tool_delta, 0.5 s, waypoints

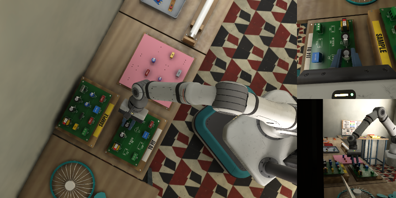R -98 1382 12, -32 73 -60, -89 -1 47, 23. Camera 1430, 0 100 9, 100 0 0

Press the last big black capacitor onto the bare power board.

R490500517501500501478
